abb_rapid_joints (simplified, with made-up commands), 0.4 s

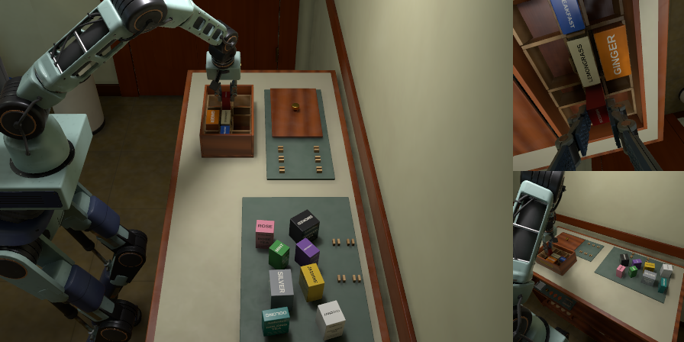R joints -5 48 40 99 -20 31 -41, 458 386 123, 0 36 -93, -100 1 1, 25. Torso joints 369. Base. Camera 528 -906 1077, 1 71 -71, 100 -1 1
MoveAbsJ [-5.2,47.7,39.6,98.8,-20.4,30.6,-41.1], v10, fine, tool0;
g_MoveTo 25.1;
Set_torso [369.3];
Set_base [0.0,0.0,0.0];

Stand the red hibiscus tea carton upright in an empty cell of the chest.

MoveAbsJ [-5.8,48.9,38.7,98.9,-21.0,29.2,-41.0], v40, fine, tool0;
g_MoveTo 13.2;
Set_base [-0.2,0.1,0.0];
